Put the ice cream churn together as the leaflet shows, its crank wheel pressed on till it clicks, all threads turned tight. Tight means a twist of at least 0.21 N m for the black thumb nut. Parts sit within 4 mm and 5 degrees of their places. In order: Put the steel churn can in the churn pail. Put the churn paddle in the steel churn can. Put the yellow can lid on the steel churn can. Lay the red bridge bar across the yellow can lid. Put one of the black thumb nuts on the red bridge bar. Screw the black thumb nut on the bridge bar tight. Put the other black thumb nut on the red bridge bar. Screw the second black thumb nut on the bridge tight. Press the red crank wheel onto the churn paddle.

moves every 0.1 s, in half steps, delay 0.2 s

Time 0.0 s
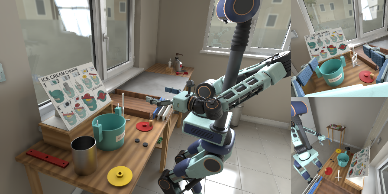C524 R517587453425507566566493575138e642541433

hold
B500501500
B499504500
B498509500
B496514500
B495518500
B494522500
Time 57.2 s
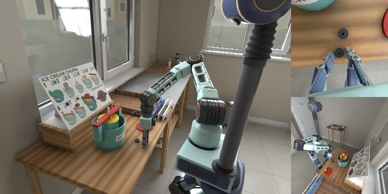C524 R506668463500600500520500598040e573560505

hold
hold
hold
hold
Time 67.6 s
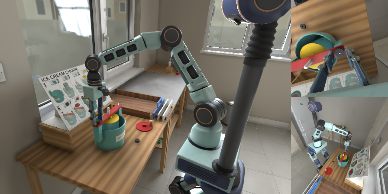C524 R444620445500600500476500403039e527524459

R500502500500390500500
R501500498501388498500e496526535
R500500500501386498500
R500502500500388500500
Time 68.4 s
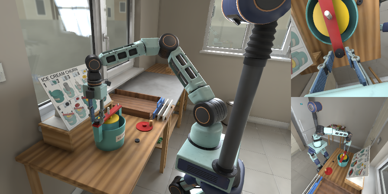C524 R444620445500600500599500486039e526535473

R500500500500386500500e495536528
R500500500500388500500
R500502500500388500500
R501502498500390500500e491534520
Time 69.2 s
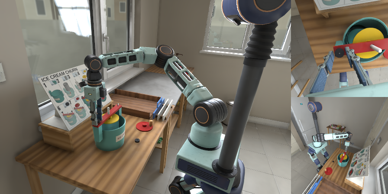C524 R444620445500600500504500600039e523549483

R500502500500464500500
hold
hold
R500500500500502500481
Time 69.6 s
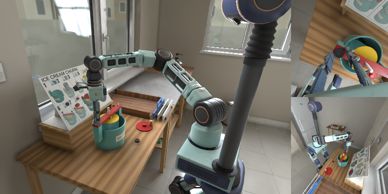C524 R444620445500600500463500593039e523552485

hold
hold
hold
hold
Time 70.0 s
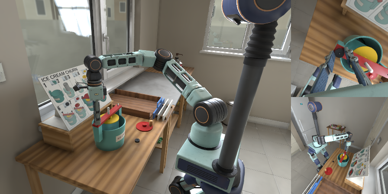C524 R444620445500600500463500593029e523552485

hold
hold
hold
R500500500500520500500
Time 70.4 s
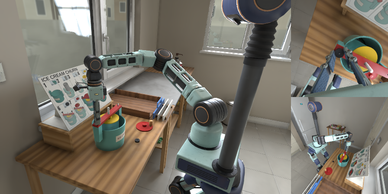C524 R444620445500600500463500593028e523552485

R500500500500556500500
R500500500500586500500e505478489
R500500500500604500500
R500500500500608500500
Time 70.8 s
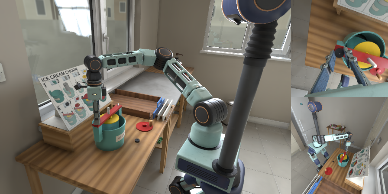C524 R444620445500600500499500600028e523549483

R500500500500612500500e508470482
R499500502500612500500
R499500502500614500500
R499500502502612501500e508468477
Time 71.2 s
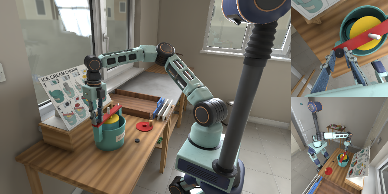C524 R444620445500600500573500569028e525542479

R501500503502610501500
R501500503500612500500
R501500503502610501500
R501500503502612501500e506470470
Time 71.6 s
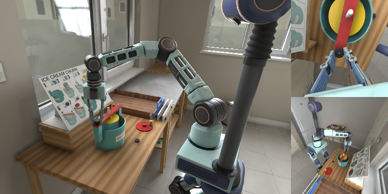C524 R444620445500600499600500492028e526535473

R501500503500612500500
R501500503500612500500
R501500503502612501500e503474467
R501500503501610498500
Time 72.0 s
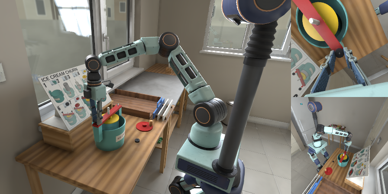C524 R444620445500600499561500421028e527529466

R503500503500610500500
R504498502500612500500
R502498501500614500500e501482468
R502498501501612498500
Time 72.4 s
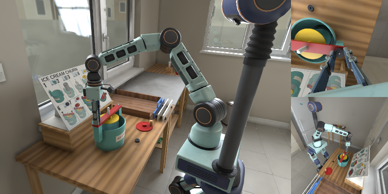C524 R444621445500600499483499401028e527524459

R502498501500612500500
R502498501500614500500
R502498501500612500500e498488473
R502498501500610500500
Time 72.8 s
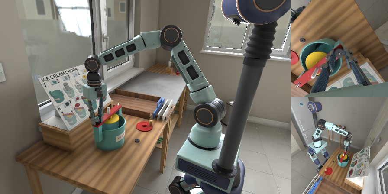C524 R444621445500600500415500447028e527521452

R502498501500612500500
R500498500500612500500
R500498500500610500500
R500498500500612500500e499494478
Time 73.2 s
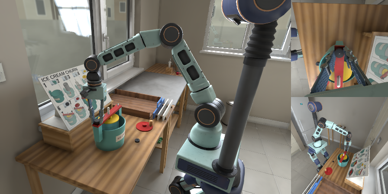C524 R444621445500600500404500527028e526519446

R500498500500612500500
R500498500500606500500
R500498500500596500500
R500498500500570500500
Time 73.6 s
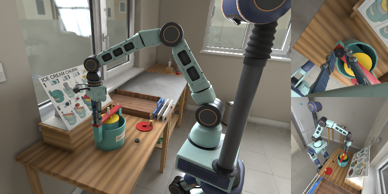C524 R444621445500600500454500589028e526518441

R499498502500536500500
hold
hold
R499498502500500500511
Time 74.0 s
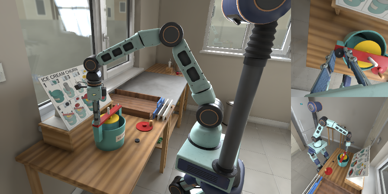C524 R445621445501600500485500599028e525517438

hold
hold
R501500498500498500500
R501502498500492500500
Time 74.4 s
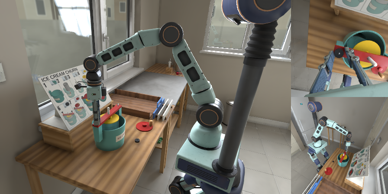C524 R444621445500600500486500599039e525517439

R501502498500462500500
R500500500500428500500e504504521
R499500502500404500500
R500500500500394500500
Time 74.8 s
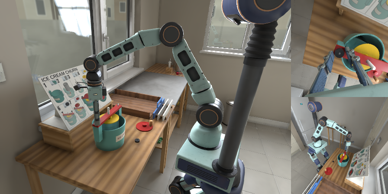C524 R444621445500600500459500591039e526518440

R501500498500390500500
R502500501500388500500e503506529
R499502502501388498500
R500502500500386500500
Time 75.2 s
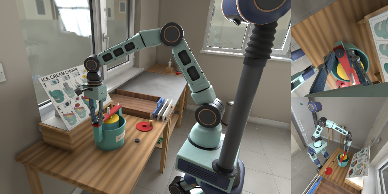C524 R444621445500600500406500534039e526519446

R499500497500388500500
R500498500500388500500e501512533
R499500502500390500500
R502502501501390498500
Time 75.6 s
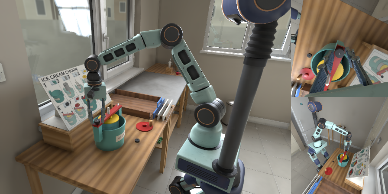C524 R444620445500600500412500452039e527521452

R501500498501390498500e499518532
R498500499500388500500
R499500502500388500500
R501500498500388500500
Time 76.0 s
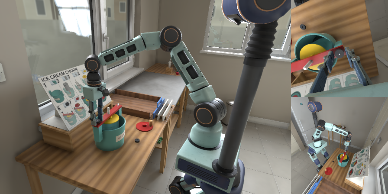C524 R444620445500600500476500403039e527524459

R501500498501390498500e498524536
R502502501501390498500
R499502502500390500500
R500500500500390500500e497528533
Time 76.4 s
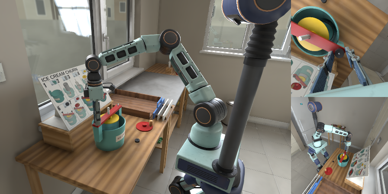C524 R444620445500600500556500417039e527529466

R500500500501388498500
R500500500501388498500
R500500500500388500500e495532533
R500502500498386499500
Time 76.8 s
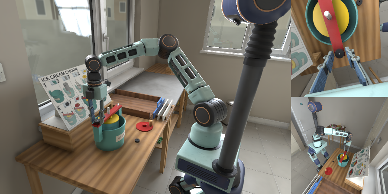C524 R444620445500600500599500485039e526534472

R500502500498388499500
R501500498500390500500e494532524
R501500498500388500500
R500502500500390500500
